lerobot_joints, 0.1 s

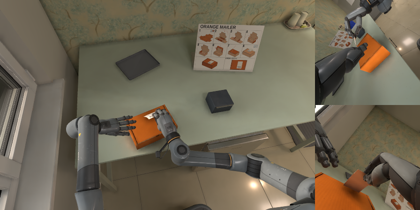R joints 39 8 -59 82 -53 -63 90, 638 123 1165, 81 9 -58, 59 0 81, 0, tips 17 41 122, 24 52 124, 6 54 124, -13 49 120. L joints 48 61 -32 70 109 -79 -81, 645 331 1110, 19 -7 -98, -5 100 -8, 27, tips 58 -103 74, 33 -140 100, 6 -153 102, -22 -144 97. Torso joints 812. Base. Camera 223 277 1938, 51 -20 -84, -34 -94 2
{"right_j1.pos": 39.0, "right_j2.pos": 8.0, "right_j3.pos": -59.2, "right_j4.pos": 82.1, "right_j5.pos": -52.6, "right_j6.pos": -62.8, "right_j7.pos": 90.3, "right_grip.pos": 0, "right_thumb_x.pos": 16.7, "right_thumb_y.pos": 40.6, "right_thumb_z.pos": 122.2, "right_index_x.pos": 24.0, "right_index_y.pos": 52.1, "right_index_z.pos": 123.8, "right_middle_x.pos": 5.6, "right_middle_y.pos": 54.2, "right_middle_z.pos": 123.8, "right_ring_x.pos": -12.8, "right_ring_y.pos": 49.2, "right_ring_z.pos": 119.7, "left_j1.pos": 48.0, "left_j2.pos": 60.6, "left_j3.pos": -32.4, "left_j4.pos": 70.2, "left_j5.pos": 108.9, "left_j6.pos": -78.9, "left_j7.pos": -80.8, "left_grip.pos": 28, "left_thumb_x.pos": 58.2, "left_thumb_y.pos": -103.3, "left_thumb_z.pos": 73.9, "left_index_x.pos": 32.9, "left_index_y.pos": -139.9, "left_index_z.pos": 100.2, "left_middle_x.pos": 5.6, "left_middle_y.pos": -152.8, "left_middle_z.pos": 101.6, "left_ring_x.pos": -21.9, "left_ring_y.pos": -144.4, "left_ring_z.pos": 96.8, "t1.pos": 811.7, "forward.pos": 0.0, "left.pos": 0.0, "turn_left.pos": 0.0}

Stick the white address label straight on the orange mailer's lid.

{"right_j1.pos": 38.4, "right_j2.pos": 8.2, "right_j3.pos": -59.9, "right_j4.pos": 81.2, "right_j5.pos": -53.7, "right_j6.pos": -62.0, "right_j7.pos": 91.7, "right_grip.pos": 0, "right_thumb_x.pos": 18.0, "right_thumb_y.pos": 48.9, "right_thumb_z.pos": 119.5, "right_index_x.pos": 23.0, "right_index_y.pos": 44.1, "right_index_z.pos": 120.4, "right_middle_x.pos": 5.6, "right_middle_y.pos": 51.1, "right_middle_z.pos": 122.3, "right_ring_x.pos": -13.2, "right_ring_y.pos": 48.9, "right_ring_z.pos": 119.6, "left_j1.pos": 48.0, "left_j2.pos": 60.6, "left_j3.pos": -32.4, "left_j4.pos": 70.2, "left_j5.pos": 109.0, "left_j6.pos": -78.9, "left_j7.pos": -80.8, "left_grip.pos": 28, "left_thumb_x.pos": 57.8, "left_thumb_y.pos": -103.1, "left_thumb_z.pos": 73.9, "left_index_x.pos": 33.2, "left_index_y.pos": -141.8, "left_index_z.pos": 97.5, "left_middle_x.pos": 5.6, "left_middle_y.pos": -152.6, "left_middle_z.pos": 101.5, "left_ring_x.pos": -21.9, "left_ring_y.pos": -144.4, "left_ring_z.pos": 96.7, "t1.pos": 811.7, "forward.pos": -0.1, "left.pos": 0.0, "turn_left.pos": 0.0}
